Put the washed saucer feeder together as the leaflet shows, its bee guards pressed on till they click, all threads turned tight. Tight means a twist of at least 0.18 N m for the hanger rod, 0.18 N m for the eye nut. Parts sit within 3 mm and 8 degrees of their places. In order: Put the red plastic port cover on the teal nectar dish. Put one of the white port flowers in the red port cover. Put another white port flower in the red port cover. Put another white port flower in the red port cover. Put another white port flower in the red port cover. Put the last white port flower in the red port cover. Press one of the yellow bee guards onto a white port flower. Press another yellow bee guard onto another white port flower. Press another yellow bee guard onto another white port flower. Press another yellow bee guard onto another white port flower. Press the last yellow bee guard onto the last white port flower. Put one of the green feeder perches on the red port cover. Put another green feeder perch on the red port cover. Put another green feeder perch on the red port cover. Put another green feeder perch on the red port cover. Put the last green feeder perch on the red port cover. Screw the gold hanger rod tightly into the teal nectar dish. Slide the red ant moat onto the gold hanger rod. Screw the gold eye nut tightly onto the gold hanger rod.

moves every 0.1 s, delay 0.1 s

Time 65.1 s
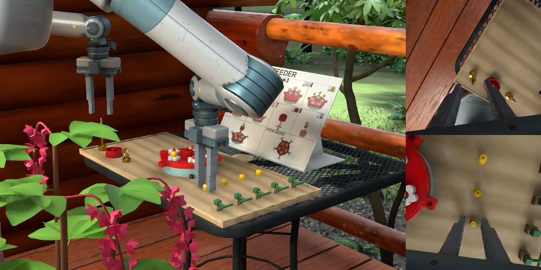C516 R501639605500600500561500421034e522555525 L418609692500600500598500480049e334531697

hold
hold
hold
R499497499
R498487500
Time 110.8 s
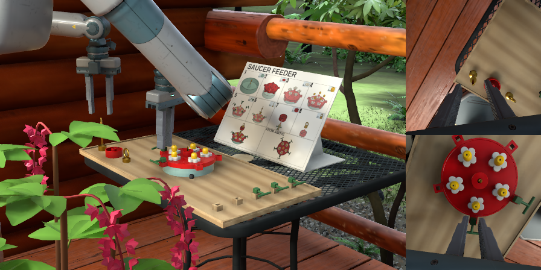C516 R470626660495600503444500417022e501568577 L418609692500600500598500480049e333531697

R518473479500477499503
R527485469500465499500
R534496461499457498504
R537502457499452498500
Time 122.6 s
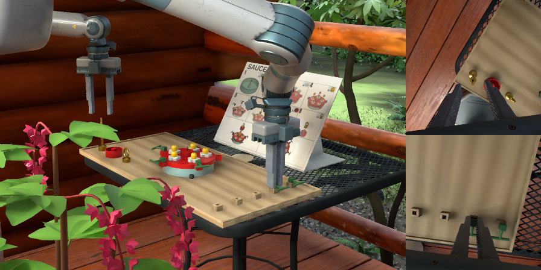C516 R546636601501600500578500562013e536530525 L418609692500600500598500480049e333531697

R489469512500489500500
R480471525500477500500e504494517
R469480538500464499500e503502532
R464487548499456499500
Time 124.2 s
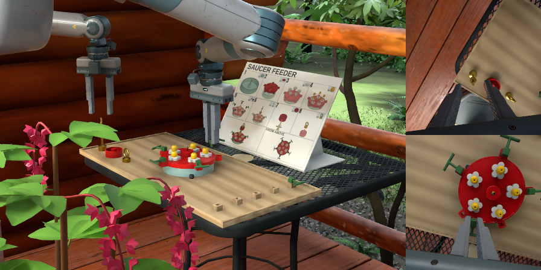C516 R504621656503600503423500564013e529533575 L418609692500600500598500480049e333531697

R476498530501471499500
R483502521501479500500
R490505512501488500500
R495506505
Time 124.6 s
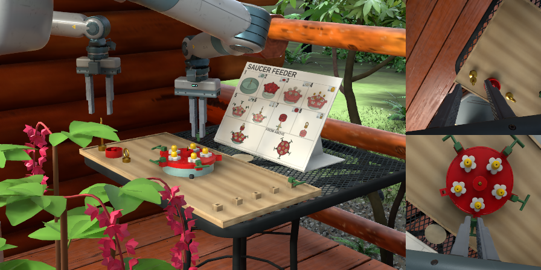C516 R495621668502600505405500531013e523532587 L418609692500600500598500480049e333531697

R498505501
hold
hold
hold
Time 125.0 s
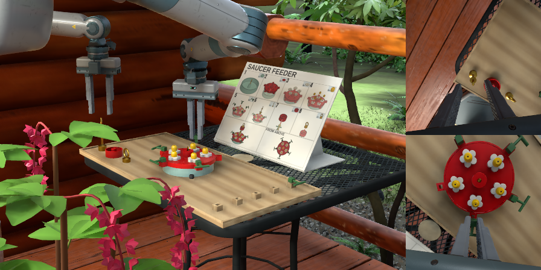C516 R494623669502600506404500527013e522533588 L418609692500600500598500480049e333531697

R500503499
R500508499500501500500
R500511499
R499512499
R499510499
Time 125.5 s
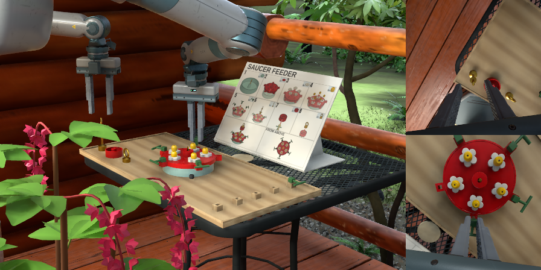C516 R494626669502600505404500527013e521535588 L418609692500600500598500480049e333531697

R499508499
R499505499
R499504499
hold
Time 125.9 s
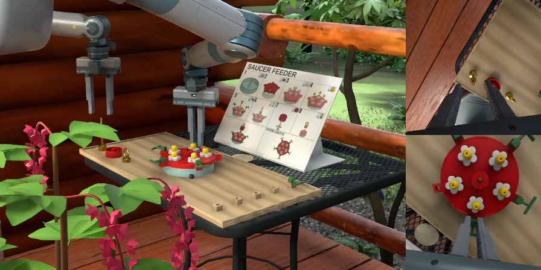C516 R494628669502600505404500528013e521536588 L418609692500600500598500480049e333531697

R499501499
hold
hold
hold
R499499499500500500510
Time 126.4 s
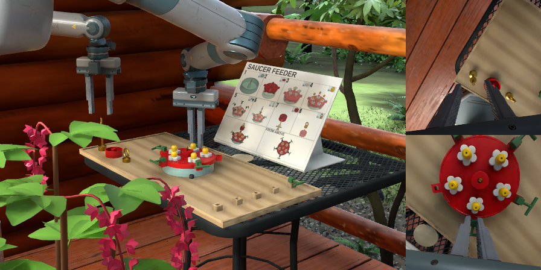C516 R494629669502600506404500528013e520536588 L418609692500600500598500480049e333531697

R499499499500500500509
hold
hold
R500492499
R500480499
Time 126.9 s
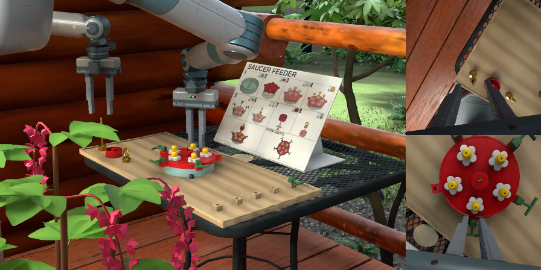C516 R494629669502600505404500527022e520536588 L418609692500600500598500480049e333531697

R504468496500504500500
R510463489500510500500
R522470478499521501503
R534483467499534501500
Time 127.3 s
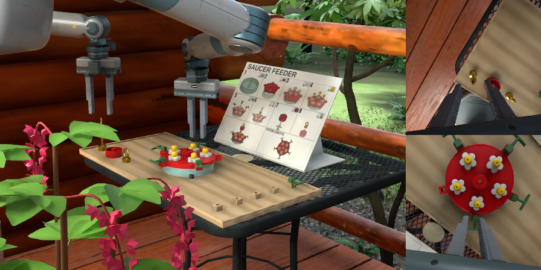C516 R497618666502600505407500537025e525531585 L418609692500600500598500480049e333531697

R544497458498543502500
R548505453498548502500
R549507453498549502504
R549507452498550502500
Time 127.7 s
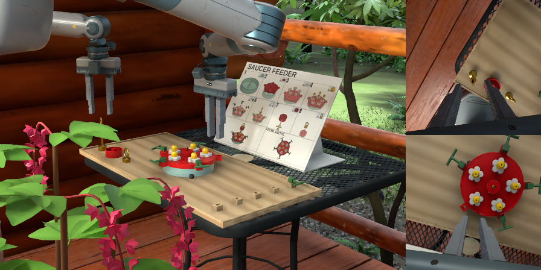C516 R511618654502600503433499574029e530531574 L418609692500600500598500480049e333531697

R549506453499550502500
R550506453499550501500
R549507453500549501500
R549507453500549500500
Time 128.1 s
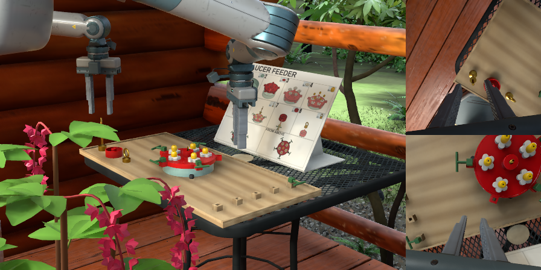C516 R528621639501600500485500599029e535531558 L418609692500600500598500480049e333531697

R549507453500549500500
R550506453500550500500
R549506455500549500500
R546506456500547500500
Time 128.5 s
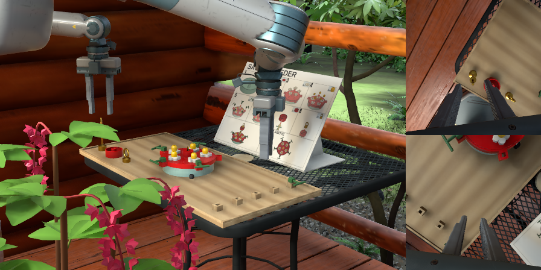C516 R545624623500600500541500591029e537529544 L418609692500600500598500480049e333531697

R539507463500539500500
R528509472500529499500
R516508484500517499500
R507505492500508499500
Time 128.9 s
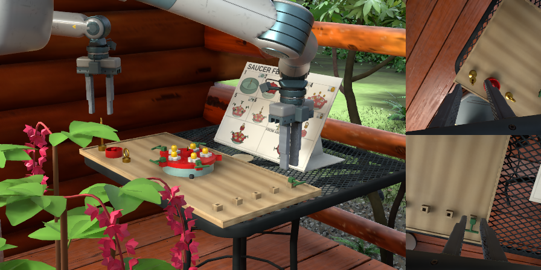C516 R557627612500600500576500565029e538528534 L418609692500600500598500480049e333531697

hold
hold
hold
R499507500
R498516500
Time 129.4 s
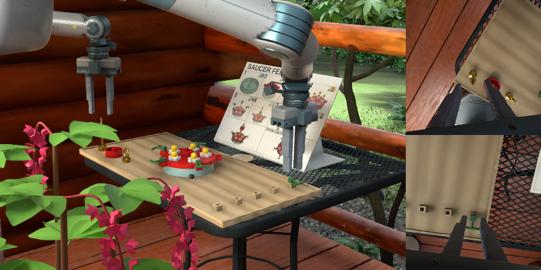C516 R559628610500600500579500562029e538528533 L418609692500600500598500480049e333531697

R498521500
R499520500
R499512500
R498506500500500500471
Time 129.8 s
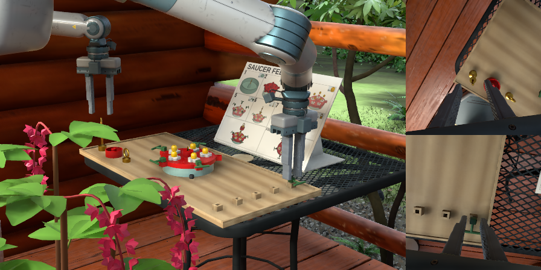C516 R559634610500600500579500562029e537531535 L418609692500600500598500480049e333531697

hold
hold
hold
R499497500
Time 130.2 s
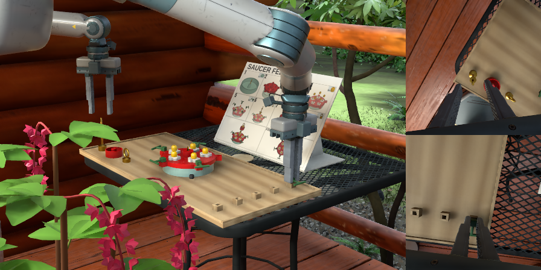C516 R558636611500600500579500562013e536532536 L418609692500600500598500480049e333531697

R499488500
R497478501501499500500
R486471510501493499500
R473472521500485499500
R460479530499478499500
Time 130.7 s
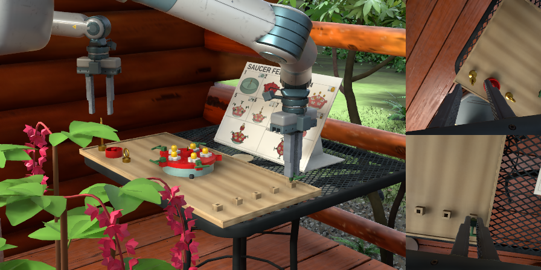C516 R558630611500600501577499563013e537530534 L418609692500600500598500480049e333531697

R454486536498474499500
R450491539499473499500
R449493540499472498500
R449493540499472499500e494506540
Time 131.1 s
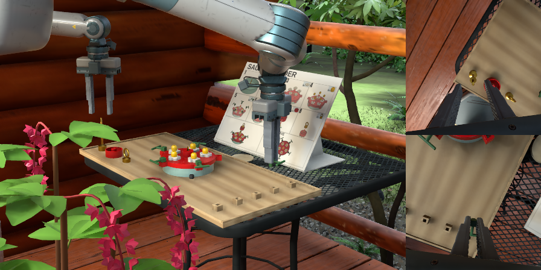C516 R544625622502600500557499582013e537531542 L418609692500600500598500480049e333531697

R449493540499472499500
R450493540499472499500
R451494538500473499500
R456494534500476499500
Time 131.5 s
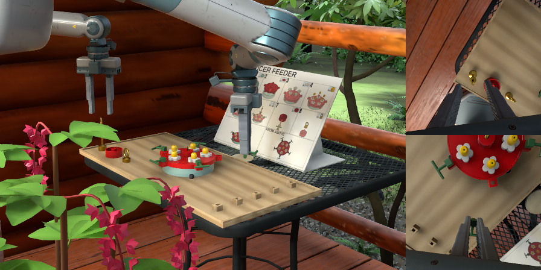C516 R525623638504600500524499597013e534533558 L418609692500600500598500480049e334531697

R463495528500480499500
R472496521500485499500
R479498515500489499500
R487501509500493499500
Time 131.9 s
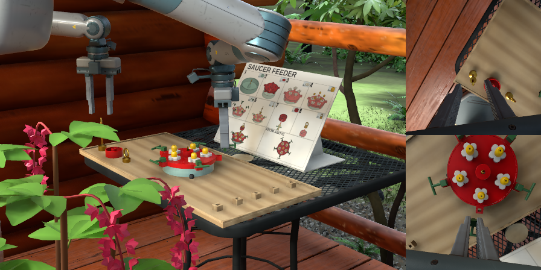C516 R514622646505600500503500600013e531534565 L418609692500600500598500480049e333531697

R492503505500496500500
hold
hold
R499500500
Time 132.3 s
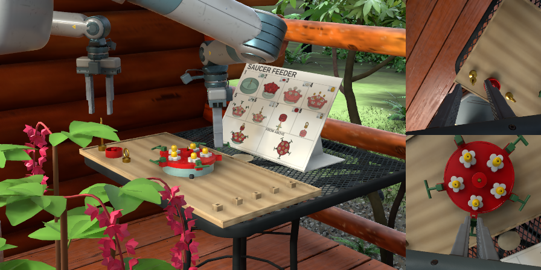C516 R510623649505600500496500600013e530535569 L418609692500600500598500480049e333531697

hold
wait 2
R499503499500500499500
R499507499
R499511499
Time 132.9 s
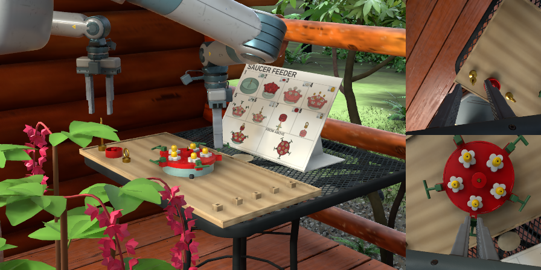C516 R510624649506600500496500600013e530536569 L418609692500600500598500480049e333531697

R499511500
R499510500
R499507499
R499506499
